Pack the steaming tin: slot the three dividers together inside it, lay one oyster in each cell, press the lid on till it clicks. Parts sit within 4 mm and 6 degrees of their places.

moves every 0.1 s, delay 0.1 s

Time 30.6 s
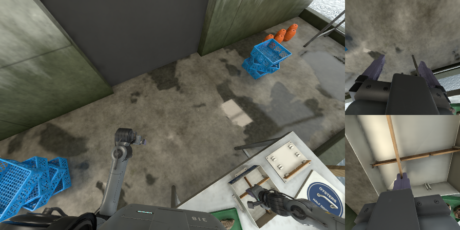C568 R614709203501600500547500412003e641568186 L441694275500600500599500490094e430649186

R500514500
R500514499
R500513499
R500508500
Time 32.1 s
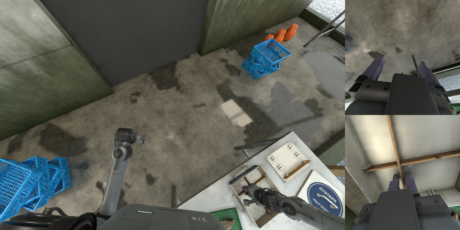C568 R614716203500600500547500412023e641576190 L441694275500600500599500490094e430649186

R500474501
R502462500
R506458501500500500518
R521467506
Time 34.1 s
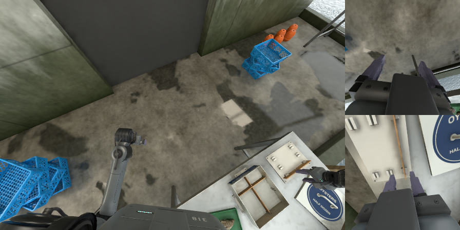C568 R693697226500600500547500412041e641578196 L441694275500600500599500490094e430649186

R505508501
R501505500
hold
R501500499
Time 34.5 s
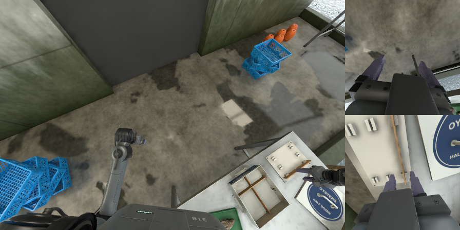C568 R696699227500600500547500412041e640584201 L441694275500600500599500490094e430649186

hold
hold
hold
R502510501500501500484
R505521502
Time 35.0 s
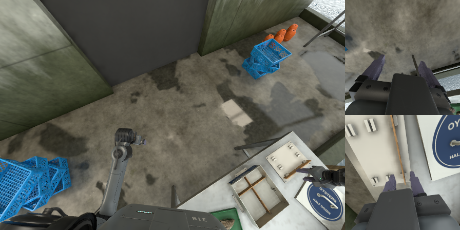C568 R696699227500600500547500412041e640583201 L441694275500600500599500490094e430649186

R503527503
R503527502
R502524501e484534521
R501519500499500500500e485528518
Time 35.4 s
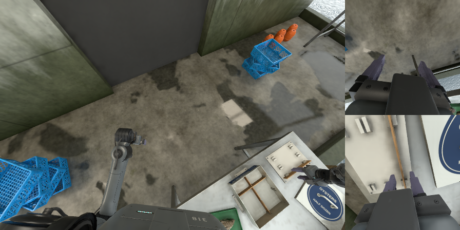C568 R697710228500600500546500411032e636597209 L441694275500600500599500490094e430649186

R501511500e491515510
Re497505503
hold
R500500500500500500476
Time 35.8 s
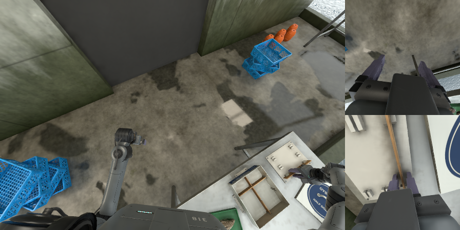C568 R698715228500600499547500411025e631605214 L441694275500600500599500490094e430649186

hold
hold
hold
hold
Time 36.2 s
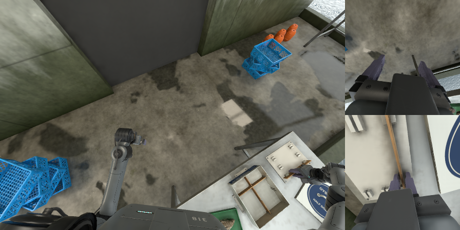C568 R698715228500600499547500411012e631605214 L441694275500600500599500490094e430649186

hold
hold
hold
R500488499
R500474499
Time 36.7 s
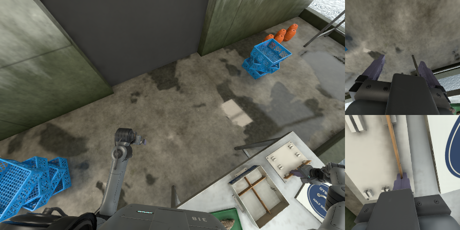C568 R697715228500600499547500412003e631605214 L441694275500600500599500490094e430649186

R501460499
R495456497
R482465490500498501500
R470477482500497501500
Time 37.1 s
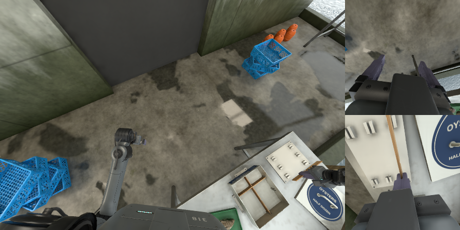C568 R696698227501600499547499412003e640585202 L441694275500600500599500490094e430649186

R461488477501496500500
R457496475501496500500
R455501473500496501500
R455501473500496501500
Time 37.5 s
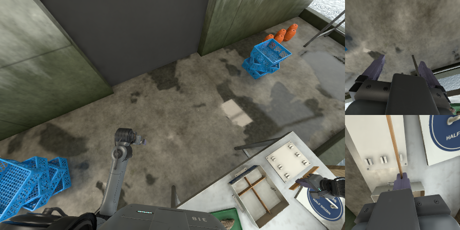C568 R679693216501600500552499415003e641566188 L441694275500600500599500490094e430649186

R455500473500496501500e495478482
R455500473500495501500
R455501474500495501500
R456501473500496501500
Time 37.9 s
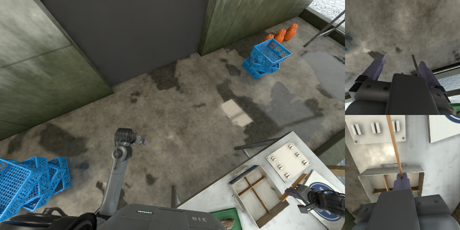C568 R659693204500600500558499418003e639555180 L441694275500600500599500490094e430649186

R457500473500496500500
R457500473500496500500
R457500474500496501500
R458500474500496501500
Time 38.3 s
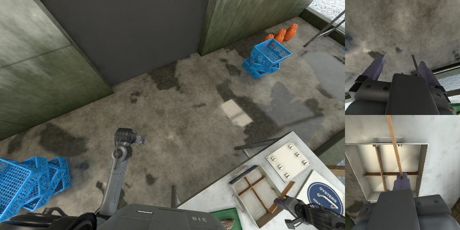C568 R640693193500600500563500422003e637550177 L441694275500600500599500490094e430649186

R465502478500496500500
R474505484500497500500
R485507492
R495509497
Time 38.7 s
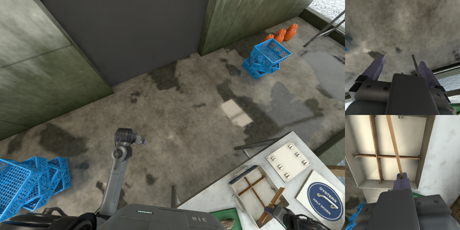C568 R626695184500600500566500425003e637549178 L441694275500600500599500490094e430649186

R499506499
R500502500
hold
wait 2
R500506501
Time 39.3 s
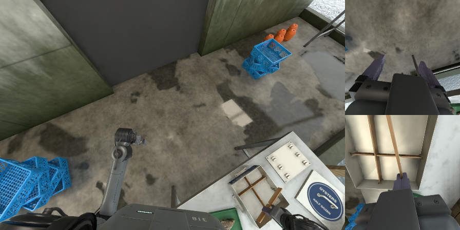C568 R625697184500600500566500425003e638552179 L441694275500600500599500490094e430649186

R500512501500499499500
R500515501
R500515500501501500500
R498512501500507500500
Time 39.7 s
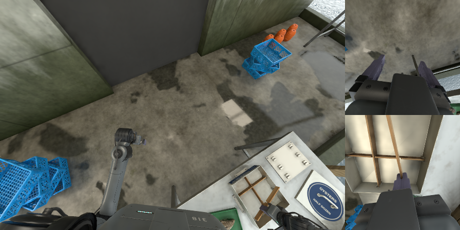C568 R625702184501600500567500426003e639557180 L441694275500600500599500490094e430649186

R497509503500513500500
R496508506500515500500
R497508505500515500500
R499510503500509500500
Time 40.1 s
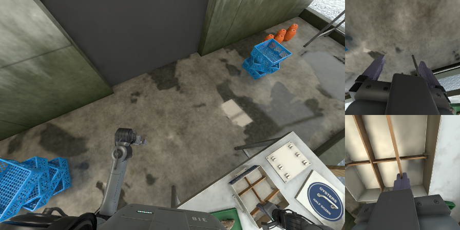C568 R624706186500600500552500414003e640562182 L441694275500600500599500490094e430649186

R500512501
R499514500
R500514500
R500514500
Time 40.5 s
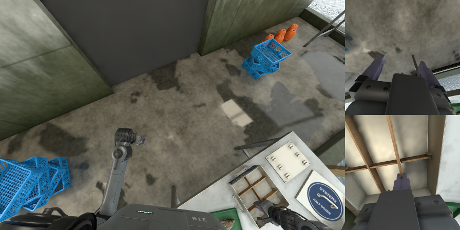C568 R624712186500600500547500412003e641567185 L441694275500600500599500490094e430649186

R500513500
R500508500
hold
hold
